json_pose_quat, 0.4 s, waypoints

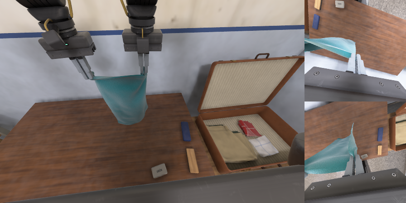R 469 -11 636, 0 2 -100, -3 -100 -2, 4. L 449 184 636, 0 -3 -100, -7 100 -3, 4. Base. Head -6 49. Camera 128 -8 841, 66 -7 -75, -10 -100 0
{"right": {"position": [0.469, -0.011, 0.636], "rotation": [0.012, -1.000, 0.013, -0.002], "gripper": 0.004}, "left": {"position": [0.449, 0.184, 0.636], "rotation": [0.002, 0.033, -0.999, 0.014], "gripper": 0.004}, "base": [0.000, 0.000, 0.000], "head": [-0.100, 0.851]}

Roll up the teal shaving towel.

{"right": {"position": [0.430, -0.022, 0.629], "rotation": [0.009, -1.000, 0.015, 0.000], "gripper": 0.001}, "left": {"position": [0.424, 0.172, 0.629], "rotation": [0.001, 0.012, -1.000, 0.008], "gripper": 0.000}, "head": [-0.094, 0.851]}
